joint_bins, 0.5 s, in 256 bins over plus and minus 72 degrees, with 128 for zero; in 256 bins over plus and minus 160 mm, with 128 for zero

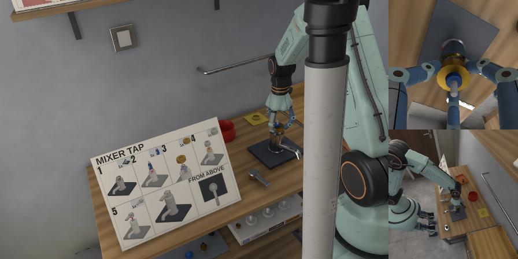R joints 14 24 107 3 41 166, 447 -117 131, 1 0 -100, -100 4 -1, 41, tips 0 -27 146, 24 14 146, -25 15 146. Torso joints 276. Base. Camera -293 495 777, 78 -28 -56, -41 -91 -11

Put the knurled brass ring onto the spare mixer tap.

128 128 129 129 127 104 94 128 109 133 149 139 135 108 140 135 128 128 128 128
